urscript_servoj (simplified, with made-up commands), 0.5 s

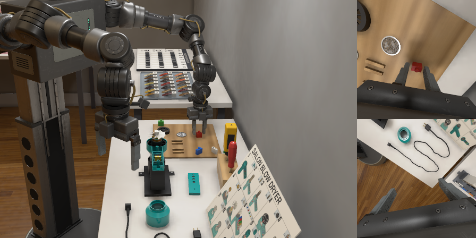R joints 110 20 -137 51 -69 39 -147, 670 -369 350, 0 0 -100, 100 -5 0, 110. L joints 76 50 -120 90 -49 -9 88, 457 415 40, 0 0 -100, 67 74 0, 36. Torso joints 852. Base. Camera 1305 -1054 900, -50 76 -43, 83 56 2
right: servoj([1.9218, 0.3494, -2.3997, 0.8885, -1.2079, 0.6880, -2.5640])
right: rq_move(0)
left: servoj([1.3330, 0.8643, -2.1025, 1.5683, -0.8557, -0.1502, 1.5291])
left: rq_move(171)
set_torso([0.852])
set_base([0.000, 0.000, 0.0000])

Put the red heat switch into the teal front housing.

left: servoj([1.3335, 0.8641, -2.1022, 1.5668, -0.8570, -0.1484, 1.5283])
left: rq_move(199)
